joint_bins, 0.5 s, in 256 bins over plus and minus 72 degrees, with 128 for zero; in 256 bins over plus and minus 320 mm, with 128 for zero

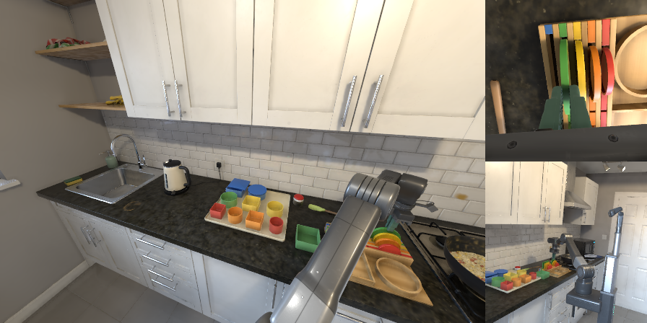R joints 35 63 31 1 84 59, 621 -464 129, 3 0 -100, -100 6 -3, 8. Torso joints 524. Base. Camera -78 23 691, 88 25 -40, 27 -96 0

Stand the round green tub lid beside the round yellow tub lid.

128 128 128 128 128 128 51 128 128 128 128
